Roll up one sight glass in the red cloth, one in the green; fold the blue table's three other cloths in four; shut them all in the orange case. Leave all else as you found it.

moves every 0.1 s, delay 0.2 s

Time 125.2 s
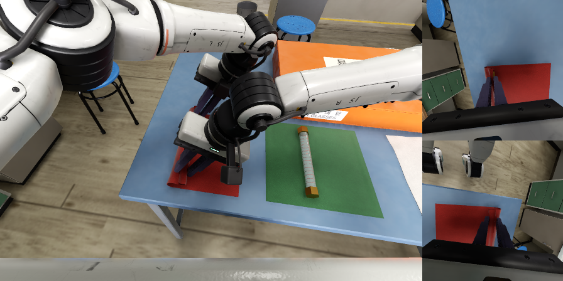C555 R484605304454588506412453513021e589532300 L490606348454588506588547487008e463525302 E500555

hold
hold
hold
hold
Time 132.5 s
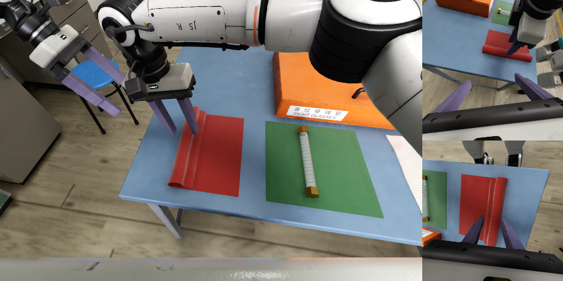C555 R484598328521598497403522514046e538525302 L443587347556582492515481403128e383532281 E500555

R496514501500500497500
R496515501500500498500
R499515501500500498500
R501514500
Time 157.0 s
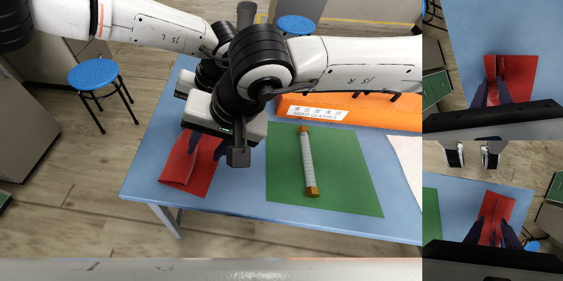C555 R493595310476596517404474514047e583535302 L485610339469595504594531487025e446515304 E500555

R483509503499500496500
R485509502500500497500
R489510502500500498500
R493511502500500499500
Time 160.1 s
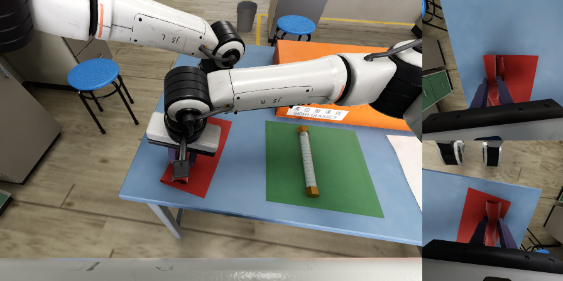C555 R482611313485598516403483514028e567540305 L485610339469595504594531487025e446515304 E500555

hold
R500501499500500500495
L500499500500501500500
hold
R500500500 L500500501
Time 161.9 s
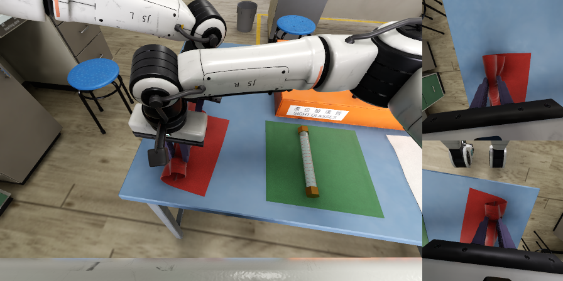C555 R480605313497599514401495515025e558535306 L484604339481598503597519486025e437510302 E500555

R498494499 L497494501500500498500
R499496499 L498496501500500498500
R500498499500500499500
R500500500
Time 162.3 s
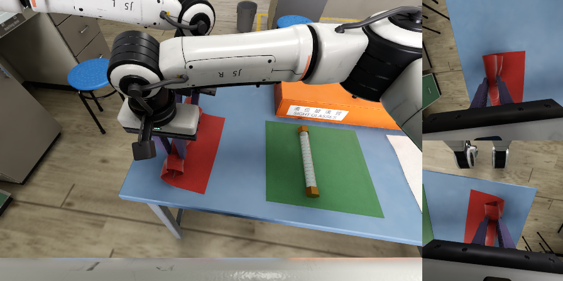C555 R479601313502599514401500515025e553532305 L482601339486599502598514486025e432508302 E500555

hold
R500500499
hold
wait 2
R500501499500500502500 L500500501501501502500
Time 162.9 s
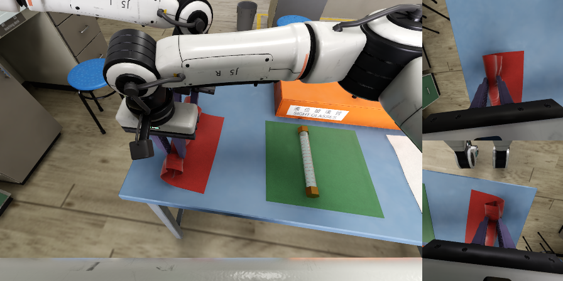C555 R479601314503599514401501515025e552532305 L482600339487599501598514486025e431508301 E500555

R500501499500500504500 L500500501501501503500
R500501499500500506500 L500501501501500506500
R499502499501500508500 L499501501502500508500
R499502499501500511500 L499501501502500511500
R499501499501500512500 L499501502502500513500
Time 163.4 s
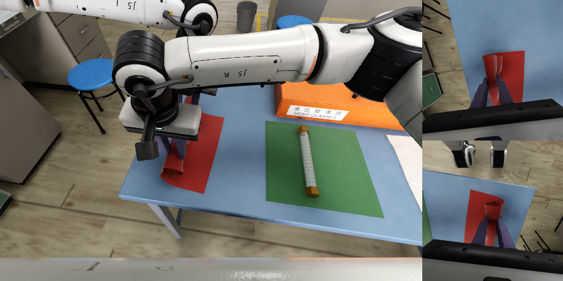C555 R479601314496599515401494515025e557534306 L482601339480598502597520486025e436508302 E500555

R500502499501500513500 L499502502503501513500
R499502499501500513500 L499501501503501513500
R499502499501499513500 L499501501503500513500
R500502499502500513500 L499501501502500513500e527511499
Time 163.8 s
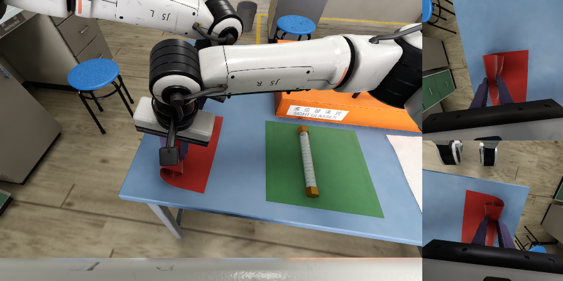C555 R478602314481597517403479514025e566537305 L482601339466594505593535486025e445509302 E500555

R500502499501500512500 L500501501502501512500e523517501
R500502498501500510500 L501502501502501511500
R501504498501500508500 L501504501502500508500
R503506498500499506500 L502505500501500505500e510513500
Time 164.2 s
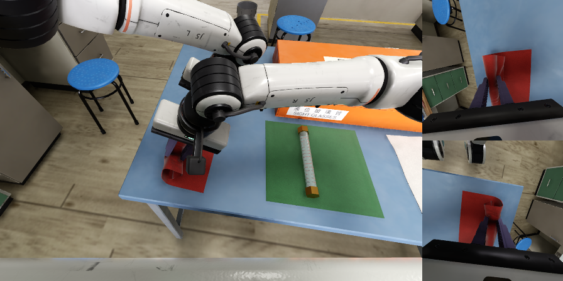C555 R478603314463591519409461513025e578542303 L482602340449586508585551488025e456513302 E500555

R503507498 L503507500e505514502
R504509498500500500500 L504508500e500511501
R504509498500500497500 L504508500500501497500
R505509498499500494500 L504509500500501495500
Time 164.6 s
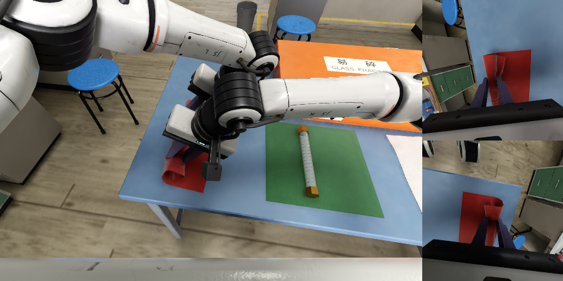C555 R479605314456587520413453513025e584546300 L483604339442581508580558489025e461519302 E500555

R504508498498500493500 L504508501499500493500
R503507498498500493500 L503507501499500493500
R503505498499500494500 L502504501499501494500
R502504498499500495500 L502502500500501496500
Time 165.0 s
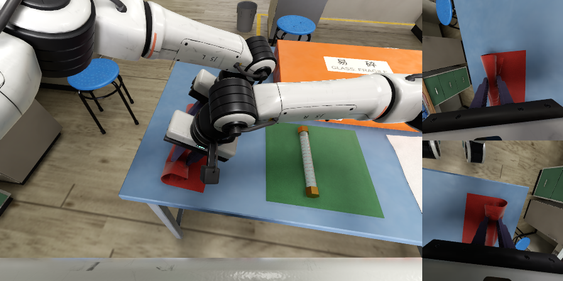C555 R481608313462590520410459513025e582546301 L485608339447585508584553488025e459521303 E500555

L501500501500500497500
L500500501
hold
hold
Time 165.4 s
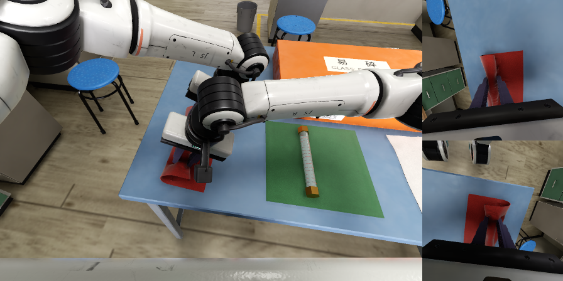C555 R482610313468593519407465514025e579545302 L485609339454588507587547487025e455520303 E500555

R501500498500500500515 L500499501500501501515
hold
R501500498499499499500 L500499501
L500498501
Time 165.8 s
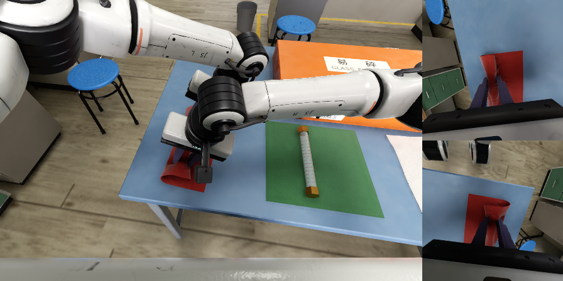C555 R482610313468593519407465514025e579545302 L485609339453588507587547487025e455521303 E500555

hold
L500499500
L500500499500500500500
hold
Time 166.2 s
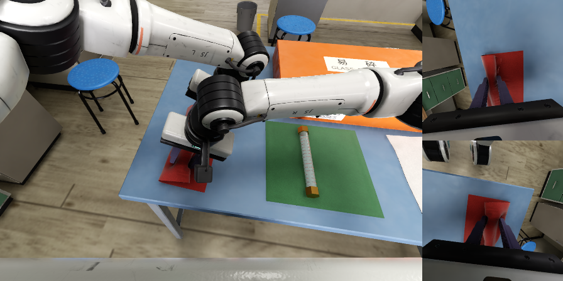C555 R482610313468593518407466513039e578545303 L485609339453588507587548487039e455520303 E500555

hold
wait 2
R501498500 L501499500
R502496500 L502496500
R503493500501501500500 L504493500
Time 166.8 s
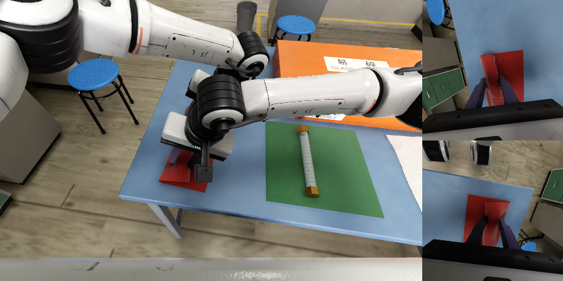C555 R482610313469593518407466513040e579544303 L486609339453588507587548487040e455520303 E500555

R504489499 L506490499500500499503
R505486498 L507488499
R506485497 L507487499499500499510
R509486497 L504487499498502497500
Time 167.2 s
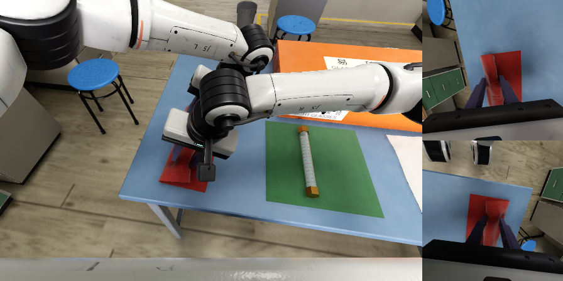C555 R484605312469593519407466514040e580542302 L488605339454588507587547487040e456518303 E500555

R511487497 L500488500498504494516
R514487497 L496489502497506490500
R516488497 L492490503496508488507
R518489496 L491491502495510487500
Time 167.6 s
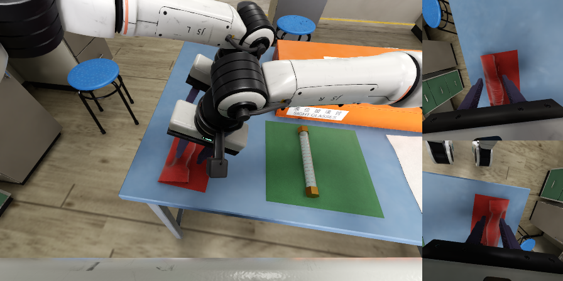C555 R488600311469593519407466514040e583540302 L488600339460591507590541482057e453515303 E500555

R518489496 L490491502495510486506
R519490496 L490491502496510486500
R519490496 L490491502496510486505
R518490496 L491492502496510486500
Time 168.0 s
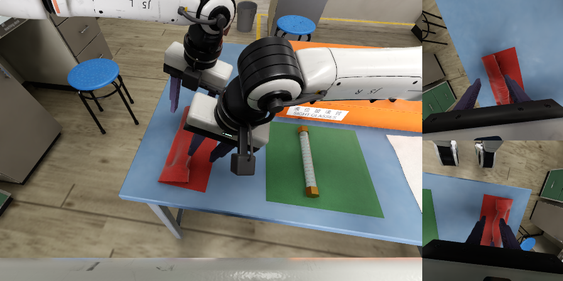C555 R496595309469593519407466514040e591537299 L484596340480598505592520467070e436512303 E500555

R518492496 L492493501497511487505
R518494496499500498500 L494495500499511487500
R517495496498500498500 L496497499501511487505
R516497496497499498500 L497499498502512487500
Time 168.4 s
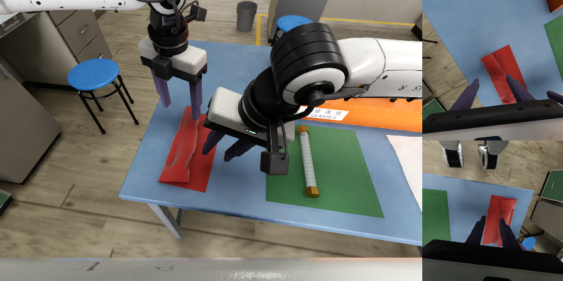C555 R505591307469593519407467514040e600534295 L481592341504600502586498449080e415514299 E500555

R517498496497499497500 L498500497502512488505
R517498496497500497500 L498501498503512488500
R516498496497500497500 L498500498503512487505
R516498496497499497500 L498500497503512487500
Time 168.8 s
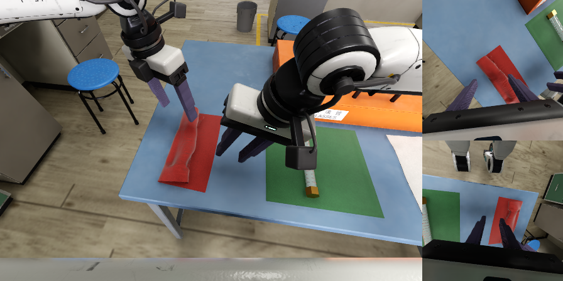C555 R512589305472595514406470514040e605533291 L479592340523597503574485434090e402519295 E500555

R516498495498499497500 L499500497503512487505
R517498495498500497500 L498499497503512487500
R517498496497499497500 L498499496503512488505
R517498496497499497500 L498499496503512488500
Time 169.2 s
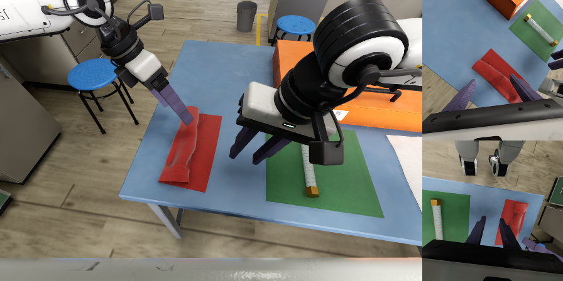C555 R519588303476597511404475515040e609532288 L479592338542591502556475421100e392526289 E500555

R516498496497500498500 L498499496503512487505
R516498496497500498500 L498499496503512487500
R517498496498499497500 L498499496504512487504
R516498496498499497500e506494493 L499500496504512487500
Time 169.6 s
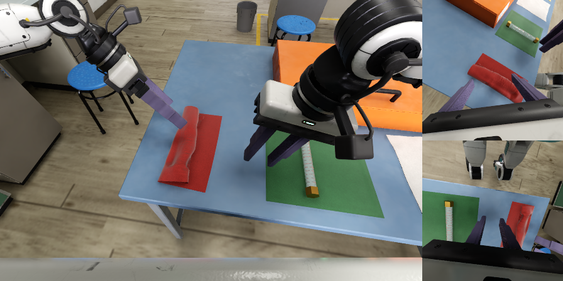C555 R527587302479598506403479515040e614531284 L478591337559581497536470411110e386533284 E500555

R515499496498500497500 L501501495504511487503
R514499496498500496500 L504502495505509486500
R513499497498500496500 L507504495507508486504
R512499497499500495500 L509506495508507486500
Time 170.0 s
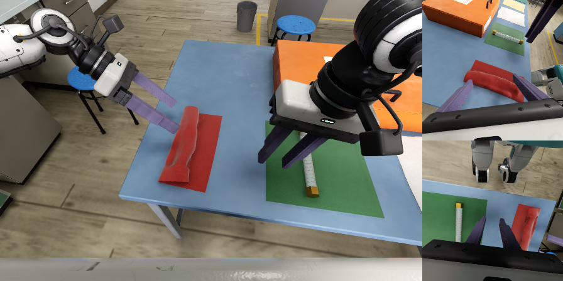C555 R532587300483599504403483515040e616530282 L478591335571570491517471406117e384538282 E500555

R512499497499500495500 L512507495508506485504e498518493
R511499497499500495500 L512507494508505485500
R511499497499500495500 L511507494508505485503
R511499497499500495500 L511506494508506485500
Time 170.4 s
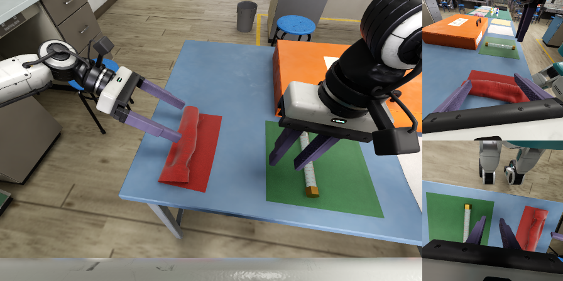C555 R538586299490599502402490515040e617529281 L482594333584554491502480402125e383547278 E500555

R511499498499500496500 L511506494508506485500
R510499498499500496500 L511506494507505487500
R508499498500500496500 L509505495506504489500
R506499498 L506504497504504492500
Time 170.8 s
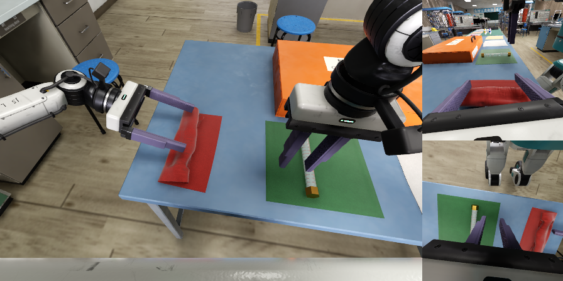C555 R543586298497600501401497515040e617528281 L487597330593535489491493401128e384557276 E500555

R504500499500500499500 L503503498503502495500
hold
R500500500
hold
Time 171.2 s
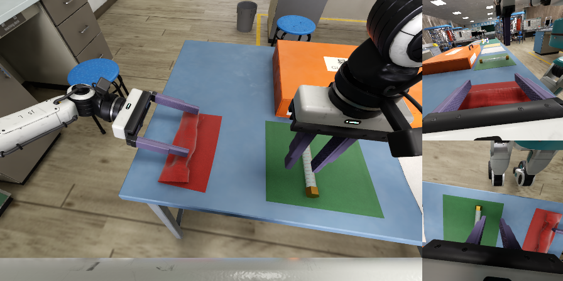C555 R545586297500600501401500515040e618527280 L489598329596526487486500401128e387564275 E500555

hold
L500502499500501500500
L500505499
L500508500
L499510500
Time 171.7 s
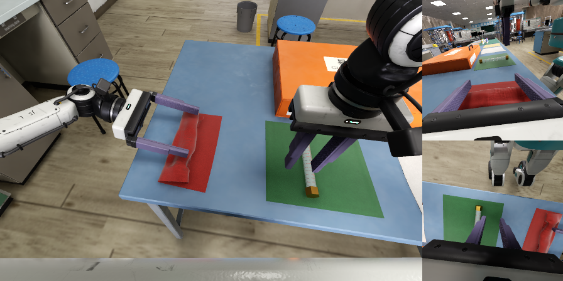C555 R545586297500600501401500515040e618527280 L489599328596526486485500401128e387564275 E500555

L499509500
L499506500
L499503500
L500501500
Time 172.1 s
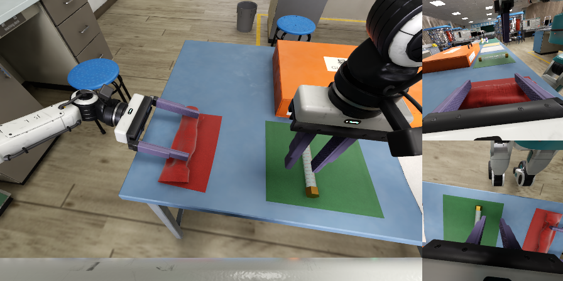C555 R545586297500600501401500515040e618527280 L489603328596526486485500401128e388565275 E500555

hold
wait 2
L500502500
L500503500
L500504500
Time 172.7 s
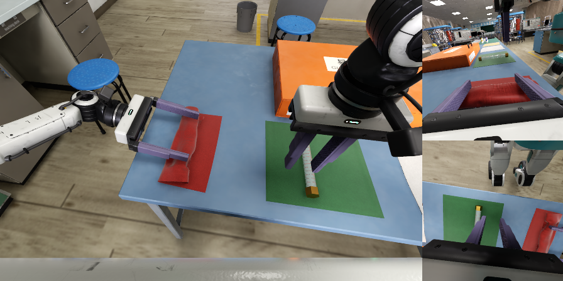C555 R545586297500600501401500515040e618527280 L489603328596526486485500401128e388566275 E500555

L500504500
L502504499
L504505499
L507505499
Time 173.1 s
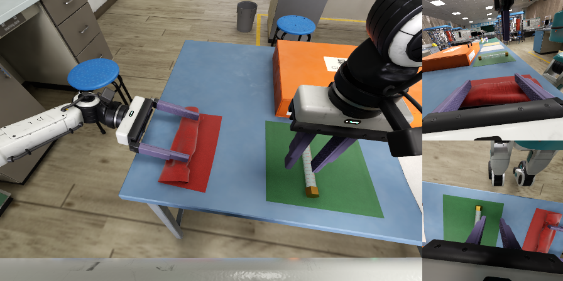C555 R545586297500600501401500515040e618527280 L489604328596525486485500401128e389566275 E500555

L509505498
L510504498
L510504498
L510504498
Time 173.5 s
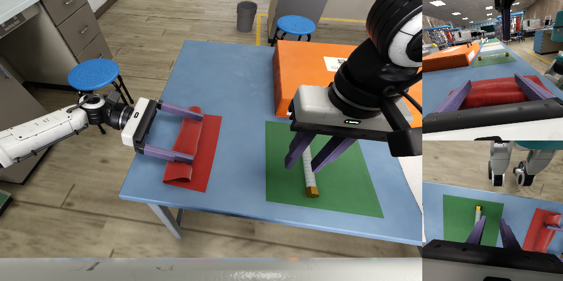C555 R545586297500600501401500515040e618527280 L492605328596525486485500401128e390567276 E500555

L511504498
L511503498
L510503498
L510503498
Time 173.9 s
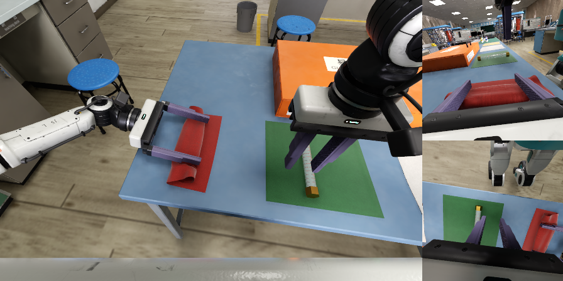C555 R545586297500600501401500515040e618527280 L497606327596526486485500401127e392568277 E500555

L510503498
L508503498
R500500500 L506503499
L504503499
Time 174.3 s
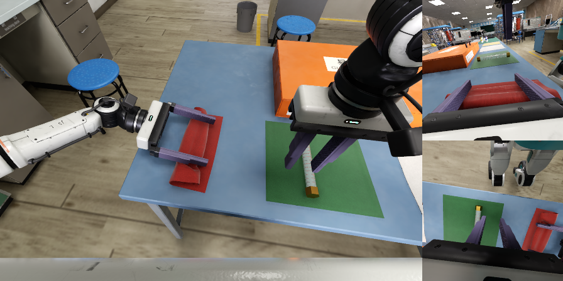C555 R545586297500600501401500515040e618527280 L501607327596526486485500401127e393569278 E500555

hold
hold
hold
hold
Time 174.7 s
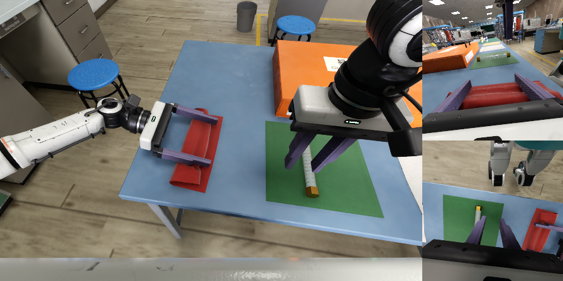C555 R545586297500600501401500515040e618527280 L502607327596526486485500401127e394570278 E500555

L500503500
L501504500
L503504499
L505504499
L508504498
L509505498
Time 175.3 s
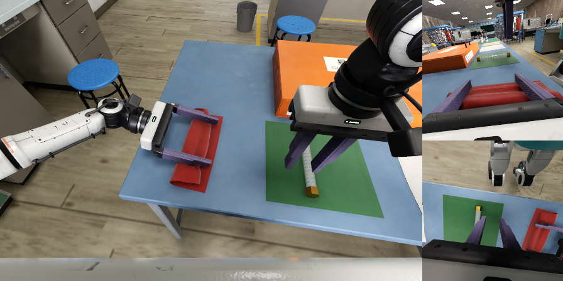C555 R545586297500600501401500515040e618527280 L503607327596526486485500401127e395570279 E500555

L510505498
L510504498
L510504498
L510504498
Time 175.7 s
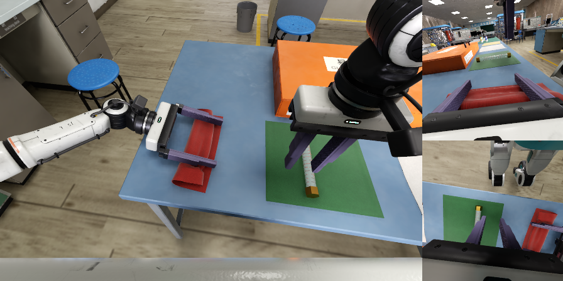C555 R545586297500600501401500515040e618527280 L507607326595526486485500401127e396571280 E500555

L509504498
L509504498
L509503498
L509502499
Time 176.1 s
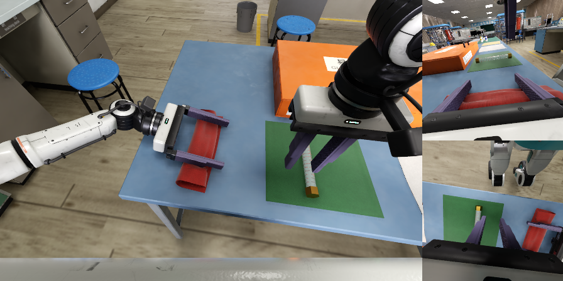C555 R545586297500600501401500515040e618527280 L511608325595526486485500401127e398571280 E500555

L509503499
L510503499
L510504498
L510504498
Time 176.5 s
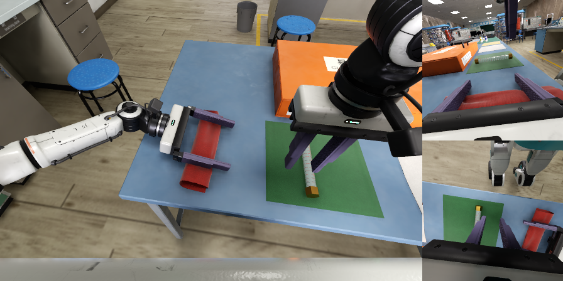C555 R545586297500600501401500515040e618527280 L515608325595526486485501401128e400572281 E500555

L509504499
L509504499
L510504499
L510503499
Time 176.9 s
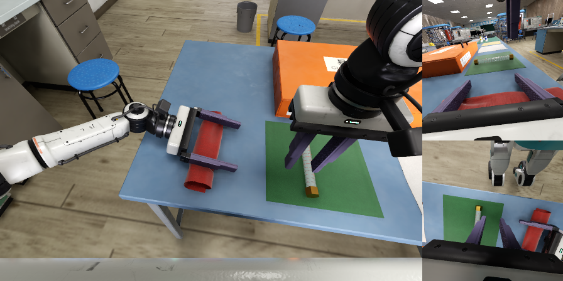C555 R545586297500600501401500515040e618527280 L519609324595527486485500401128e402573283 E500555

L509502499
L508503498
L507503499
L504502499
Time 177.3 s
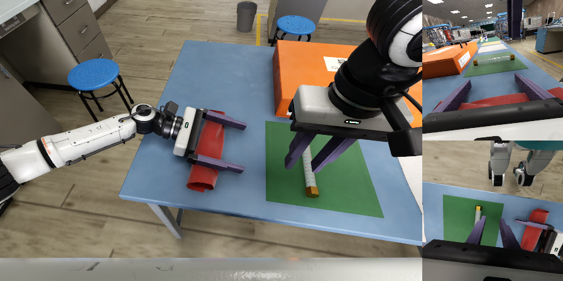C555 R545586297500600501401500515040e618527280 L523609323595527486485500401128e405574283 E500555

L502502500
hold
hold
hold
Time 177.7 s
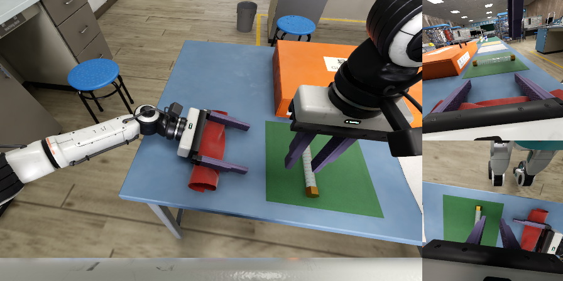C555 R545586297500600501401500515040e618527280 L525610323595527486485501401128e406574284 E500555

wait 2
L499503500
L498503500
L496503501
L493502501
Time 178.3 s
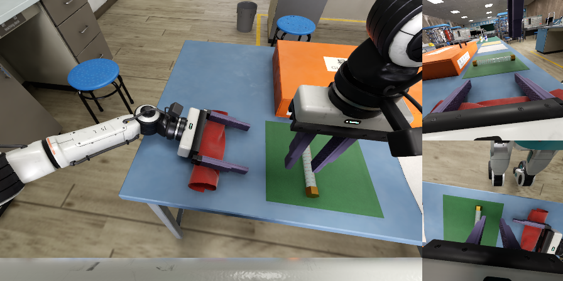C555 R545586297500600501401500515040e618527280 L525610323595527486485501401128e406574284 E500555

L490502502
L488502502
L487502502
L487501502
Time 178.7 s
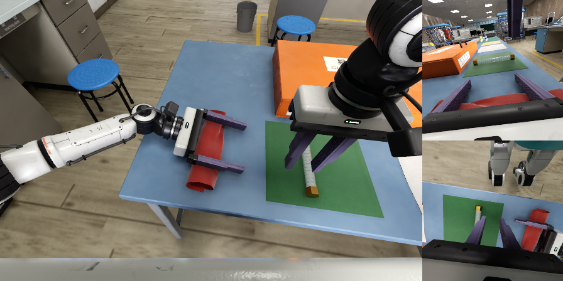C555 R545586297500600501401500515040e618527280 L522610324595527486485500401128e405574283 E500555

L487501502
L487501502
L487502502
L486502502
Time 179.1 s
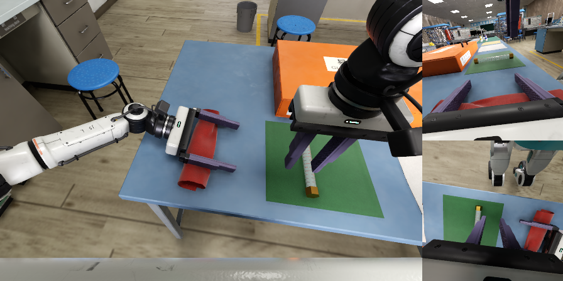C555 R545586297500600501401500515040e618527280 L517610324595527486485500401128e402573282 E500555

L486501502
L487501502
L487502502
L487502502
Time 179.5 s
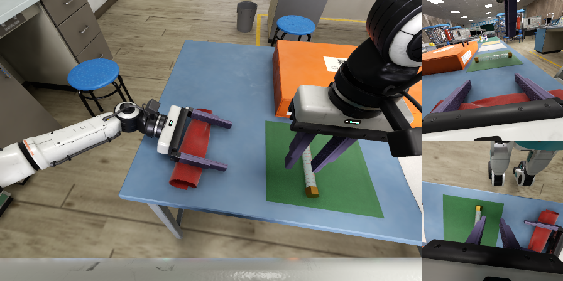C555 R545586297500600501401500515040e618527280 L511609325595526486485500401128e399573280 E500555

L487502502
L487502502
L487501502
L486501503
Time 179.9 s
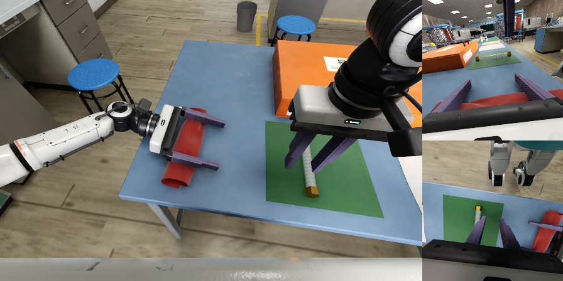C555 R545586297500600501401500515040e618527280 L507609326595526486485500401128e397572279 E500555

L487502503
L487502502
L487501502
L486501502
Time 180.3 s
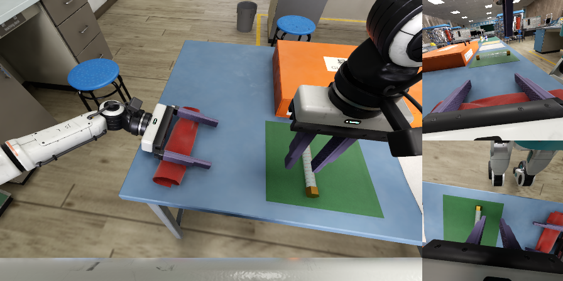C555 R545586297500600501401500515040e618527280 L502609327595526486485500401128e395572278 E500555

L487502502
L487502502
L487501502
L487501502
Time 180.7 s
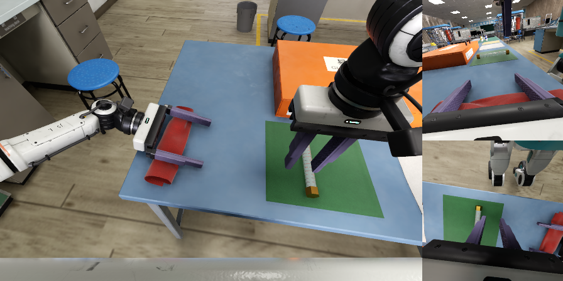C555 R545586297500600501401500515040e618527280 L497609327595526486485500401128e393571277 E500555

L487502502
L487502502
L487502502
L488502502
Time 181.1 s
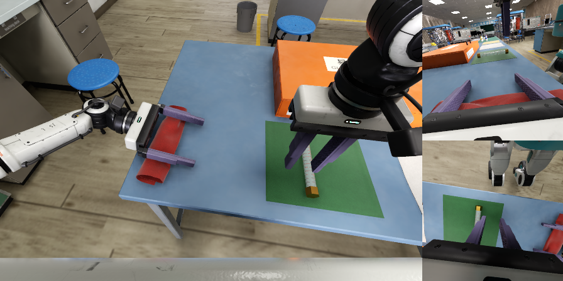C555 R545586297500600501401500515040e618527280 L492609328595526486485500401128e391570275 E500555

L490502501
L493502501
hold
hold
